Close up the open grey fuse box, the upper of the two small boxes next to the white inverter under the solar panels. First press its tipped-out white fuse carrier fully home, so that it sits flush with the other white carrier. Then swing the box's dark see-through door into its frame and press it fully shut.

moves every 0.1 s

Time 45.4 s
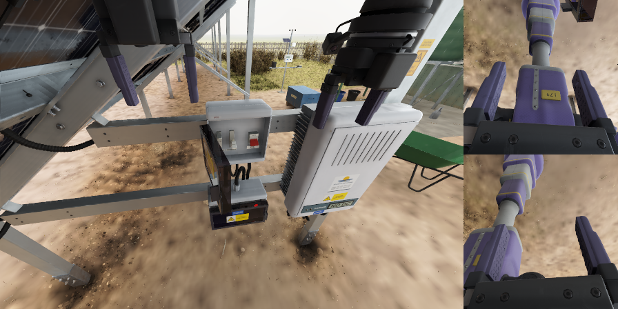C536 R543528308500600500599500516068e572496262 L476517303500600500599500516068e453488255

R499499498 L499500497
R499501498 L498502498e498506506
R499507498e498507502 L498508498e491516512
R498514498e497514502 L498515498e489527515
R498520498e498519501 L498521498e490533515
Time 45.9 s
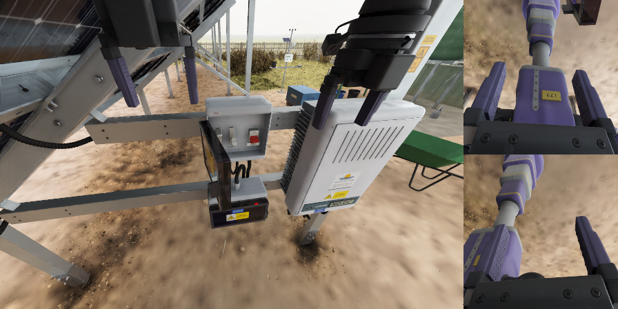C536 R543528308500600500599500516068e572495262 L476517303500600500599500516068e449489258

R499525498e500522501 L499525497e489534514
R499524498e500521502 L499524497e492532512
R499521497e498520502 L499521497e497529510
R499520497e498520502 L499521497e498529509
R499519497e497520503 L499520497e499528508
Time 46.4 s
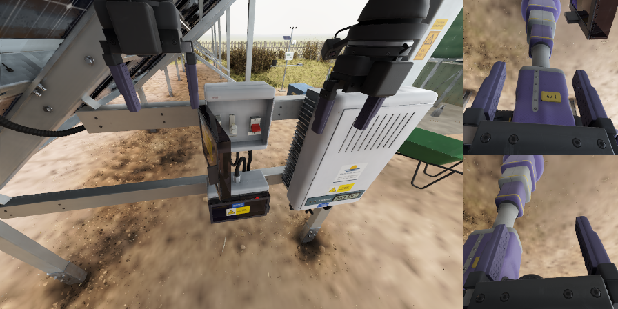C536 R543530308500600500599500516068e572495262 L477519303500600500599500516068e445494263

R499519498e497520503 L499520498e501526507
R499519498e497520503 L499520498e502524505
R499520498e498520503 L498520498e502522503
R499519498e498520503 L498519498e502521502
R498514498e496518503 L499515497e505520502
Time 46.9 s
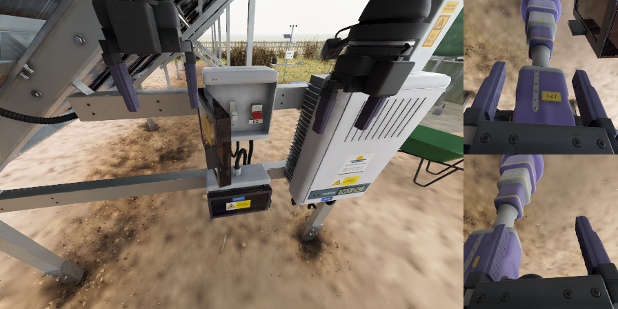C536 R543529308500600500599500516068e573495261 L476518303500600500599500516068e445496264

R498507498e495513503 L499508497e506515502
hold
R499500498
hold
hold
hold
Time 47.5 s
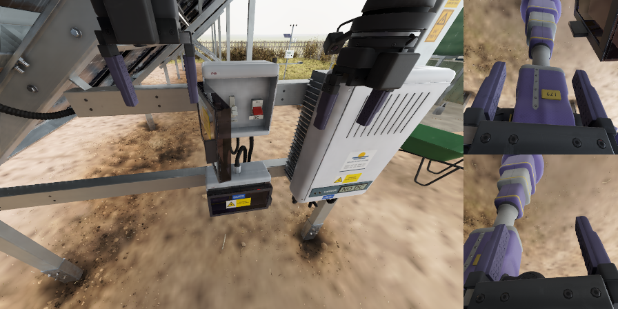C536 R543528308500600500599500516068e572496261 L477517303500600500599500516068e446496264

R493503505506498502460
R486507513511496504460
R483509516513495505460e505509508
R482509517515495506460e507511508
R482509518515495507462
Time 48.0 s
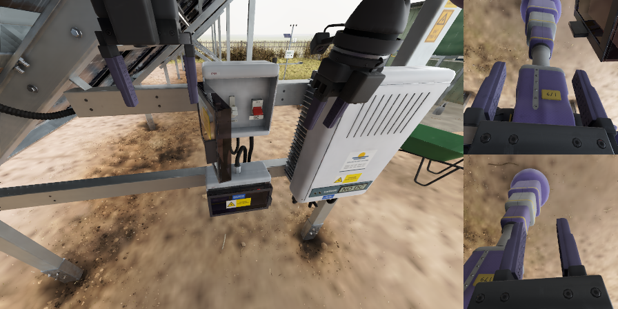C536 R537532315492598519597503523024e574499263 L477517303500600500599500516068e446496264

R482509519515494507500
R482508519516494506500 L499500497
R482508518516494506500
R481509518515494506500
R482509519515495507500
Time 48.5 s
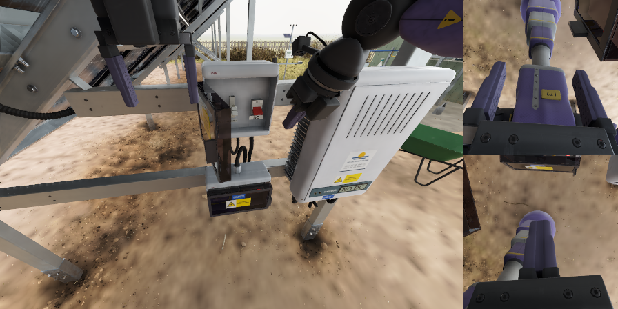C536 R527537327478587543593506535000e576502265 L477517303500600500599500516068e446496264

R482508519515495507500
R482508519516494506500
R482509519516494506500
R482509519515495506500
R481508519515495506500
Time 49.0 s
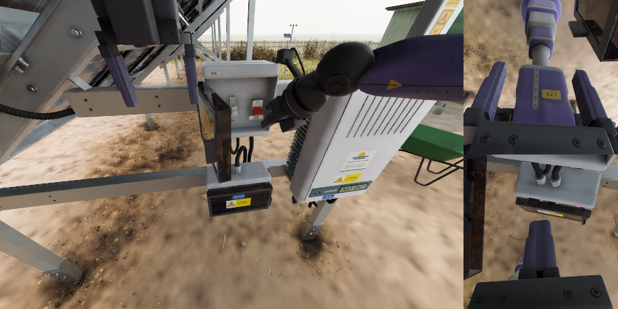C536 R518542338463569563589506546000e576505269 L477517303500600500599500516068e446496264

R481508519516494507500
R482508519516494507500
R482508518515494506500
R483507515513495505500
R486506512511496504500
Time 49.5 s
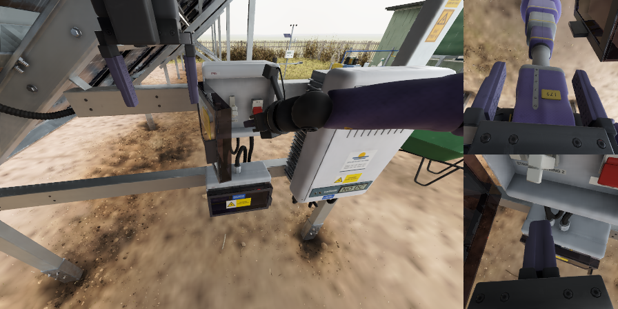C537 R508547349449545574583501556000e573513277 L477517303500600500599500516068e446496263

R492503506507498503500
hold
hold
hold
hold
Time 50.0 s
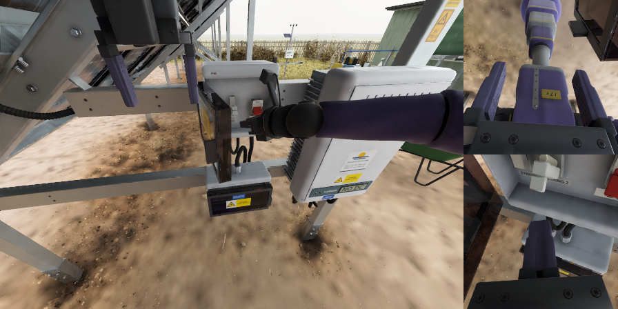C536 R507547351447539575582500558000e574517279 L477517302500600500599500516068e446496263

R499500499
R496500502
R492500508
R489500512
R487501514
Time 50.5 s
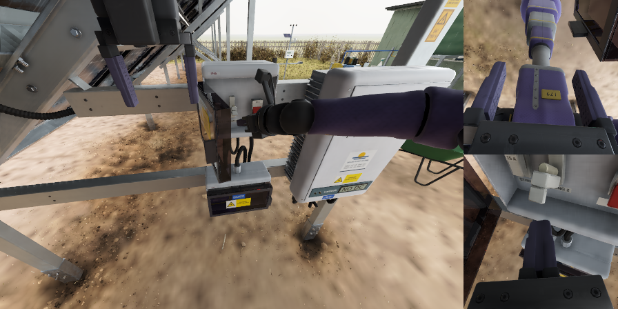C536 R504548355447539575582500558000e570517282 L477517302500600500599500516068e445496263

R488498514
R492494512
R496491509
R498488507e485491502
R498488506e489496503
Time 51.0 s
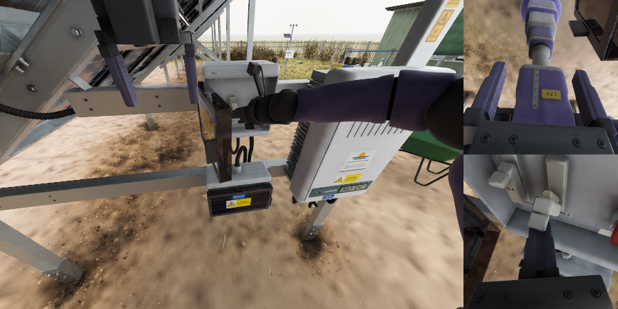C536 R501545363447539575582500558000e561513285 L477517302500600500599500516068e446496264

R498491506e492501504
R498493505e495505505
R498494503e496507505
R498495502e496507505
R498497502e496508505
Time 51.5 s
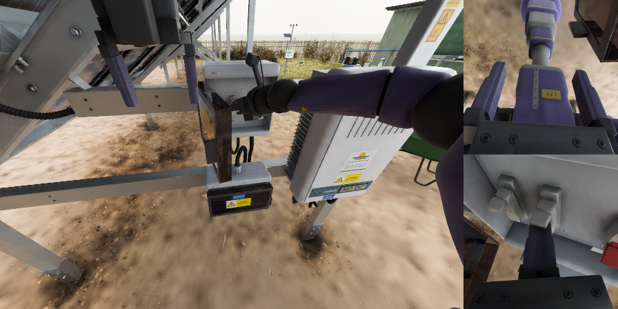C537 R500541366447539575582500558000e560514286 L477517302500600500599500516068e446496263

hold
R499497500
R501498498
R505500492
R510499485
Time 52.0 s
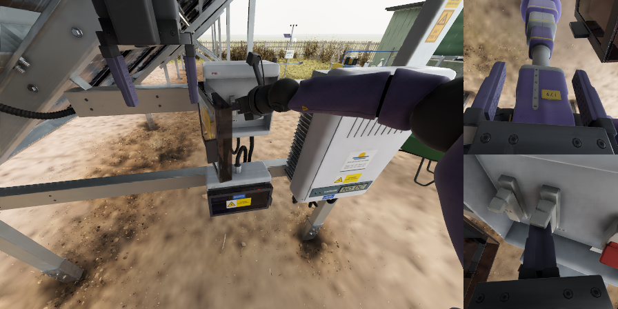C537 R501541366447539575582500558000e562515286 L477517303500600500599500516068e446496264

R513496479
R510495481
R503498488
hold
hold
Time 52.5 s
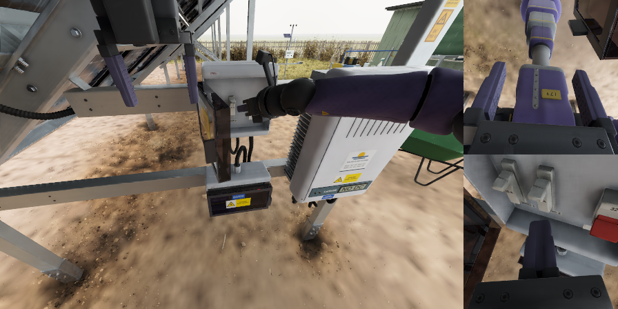C536 R505539360447539575582500558000e567514283 L477517302500600500599500516068e445496264

R498501499
hold
hold
hold
hold
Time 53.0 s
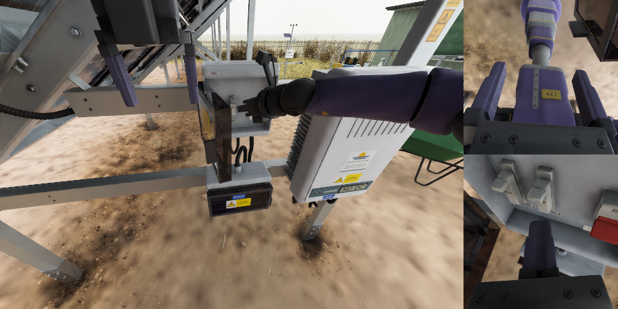C537 R505540360447539575582500558000e568514282 L477517302500600500599500516068e446496263

R498499495
R497500494
hold
R499500497
hold
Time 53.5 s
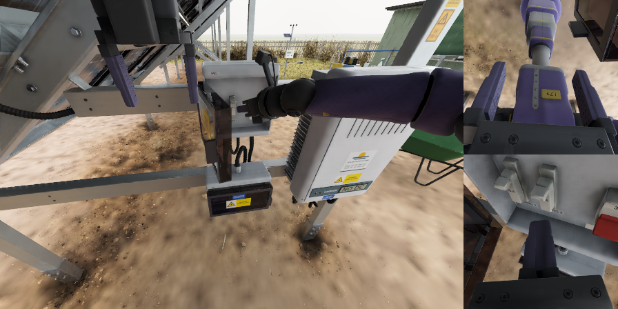C537 R505540359447539575582500558000e568514282 L477517302500600500599500516068e446496263

hold
R507497488498500499500 L498500499505503500460e497498496
R517494478496501498540 L498500501510506500460
R526491470495503497540 L498499500513508500460
R532490467494503496540 L497499501515509499460e485498491
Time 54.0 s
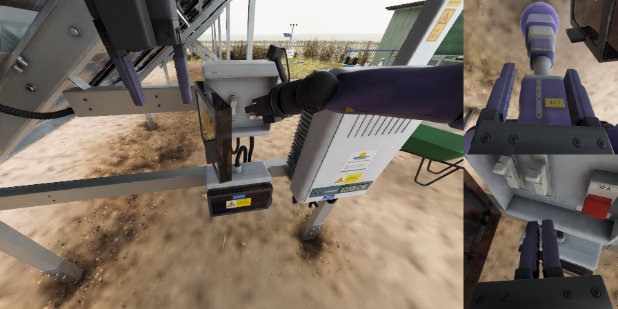C537 R512537352449544574583501556011e575512275 L476517303500599512600499508042e442495260

R535490470492503495540 L497500503515510499460
R537490475491504494540 L498501504515510500472
R539489479491504494529e518509482 L501506506515509500500
R540490480490504494500 L506512507515509499500
R541490480490504494500 L515520509514508499500
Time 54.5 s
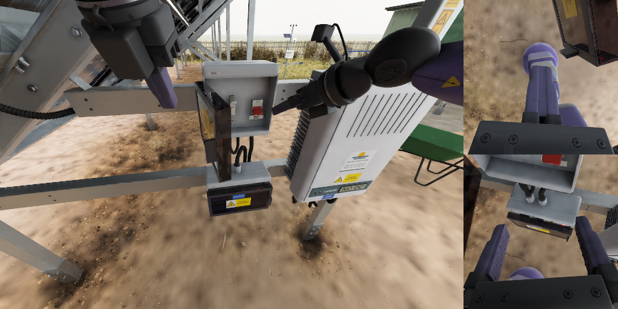C536 R534532339460560569587501550068e587515263 L477520307506591540599499489000e432496256

R542488480490504494500 L523524510512507499500
R541488480490505494500 L532518511510506499500
R539489480490505495500 L538509512509505498500
R532491484492503496500e503504498 L539504513509504497500e526497512
R522494488494502496500e502510505 L538502514509503497500
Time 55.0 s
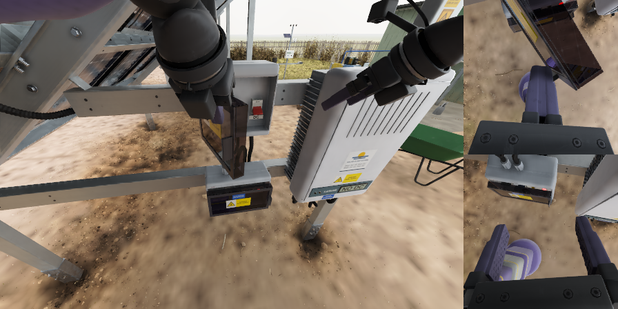C536 R555526330470574560590501544068e591518257 L496528315513582556598499478000e440497262

R512497493e500509508 L536501518510503497500
R503498497499501499500 L535501522511504496500
R499499498 L533500526512504496500
L530500529512504496500
L526500532512504496500
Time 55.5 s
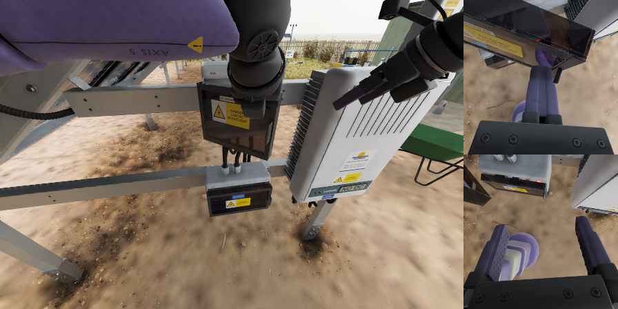C536 R558525328473577558591500542068e591521258 L515529328522568570596499471000e454499268

L522499534512504496500
L517499532511504496500
L511500529510503497500
L507500524508502498500
L504499520506502498500
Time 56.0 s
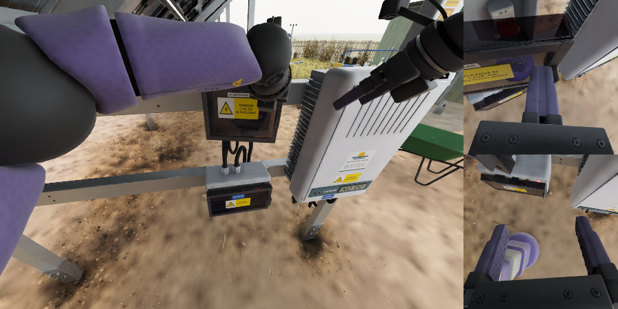C537 R558525328473577558591500542068e591521258 L524529346531553579593500464000e464508274

L502499518505501498500
L500500516504501499500
L499500513
L499500511502500499500
L499500509
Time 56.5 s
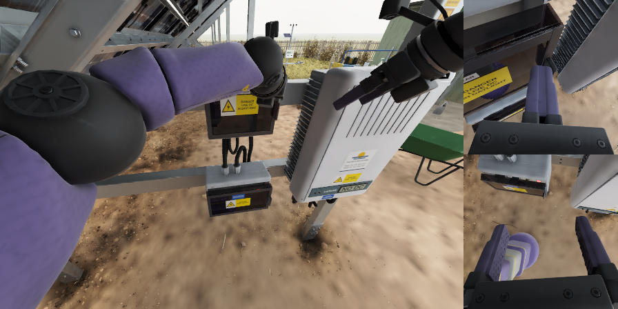C537 R558525328473577558591500542068e591521258 L526530356534547581592500461000e470514276

L498500506
L497500504
L497500503
L497500502
hold
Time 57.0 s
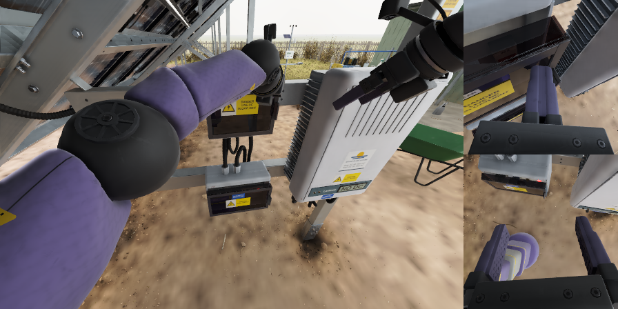C536 R558525328473576558591500542068e591521260 L526530360534547581592500461000e477519278

hold
hold
hold
hold
L497496489501500500540
L497493475501500500540
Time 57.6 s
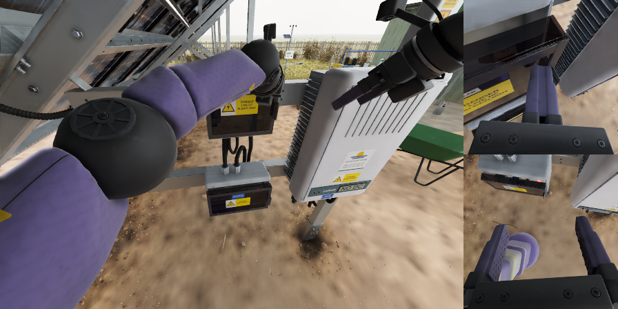C536 R558526329473577558591500542068e590520260 L526529359534547582592500461000e473517278

L496491462500500499540
L496489453500500500540
L497489454500500500540
L498492463500500500536
L498496480
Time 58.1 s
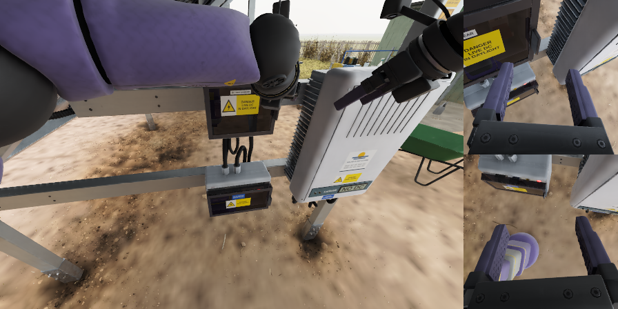C536 R558525327473576558591500542068e591521258 L525525340534546582592500461053e460502271

L498499494
hold
L498500498
hold
hold
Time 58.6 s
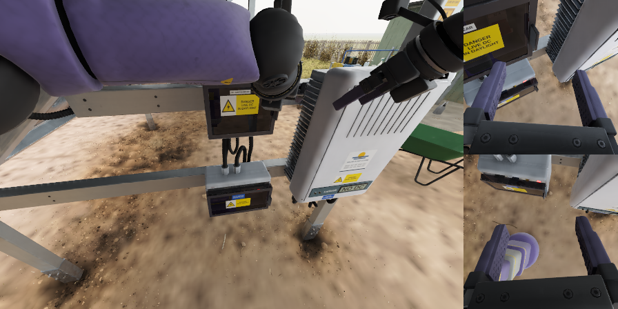C537 R558526328473577558591500542068e591521258 L525524337534547582592500461068e459501270

hold
hold
hold
hold
hold
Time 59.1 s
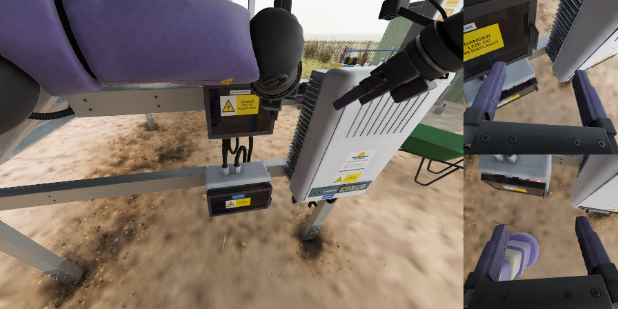C536 R558526328473577558591500542068e591521258 L525524337534547582592500462068e459501270

hold
hold
hold
hold
hold
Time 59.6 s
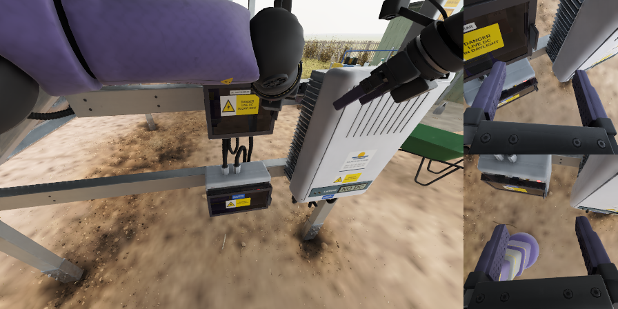C536 R558525328473577558591500542068e591521258 L525524337534547582592500462068e459501270

done
